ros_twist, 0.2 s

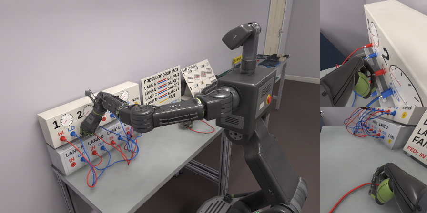R 391 -36 5, -32 34 -89, 72 69 0, 0, tips 19 38 107, 21 52 108, 7 45 63, -10 43 56, -22 42 51. L 617 515 172, 47 -22 -85, 1 -97 26, 0, tips 17 -40 104, 19 -55 108, 7 -45 62, -10 -43 56, -22 -42 51. Base. Camera -333 972 738, 62 -66 -42, -74 -66 -6

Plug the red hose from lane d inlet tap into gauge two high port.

right_twist: {linear: {x: 0.006, y: 0.122, z: -0.006}, angular: {x: -0.01, y: 0.01, z: -0.74}}
right_gripper: {position: 0.000}
right_thumb: {thumb_x: 0.000, thumb_y: 0.000, thumb_z: 0.000}
right_index: {index_x: 0.000, index_y: 0.000, index_z: 0.000}
right_middle: {middle_x: 0.000, middle_y: 0.000, middle_z: 0.000}
right_ring: {ring_x: 0.000, ring_y: 0.000, ring_z: 0.000}
right_little: {little_x: 0.000, little_y: 0.000, little_z: 0.000}
left_twist: {linear: {x: 0.000, y: 0.000, z: 0.000}, angular: {x: 0.00, y: 0.00, z: 0.00}}
left_gripper: {position: 0.000}
left_thumb: {thumb_x: 0.000, thumb_y: 0.000, thumb_z: 0.000}
left_index: {index_x: 0.000, index_y: 0.000, index_z: 0.000}
left_middle: {middle_x: 0.000, middle_y: 0.000, middle_z: 0.000}
left_ring: {ring_x: 0.000, ring_y: 0.000, ring_z: 0.000}
left_little: {little_x: 0.000, little_y: 0.000, little_z: 0.000}
cmd_vel: {linear: {x: 0.000, y: 0.000}, angular: {z: 0.00}}
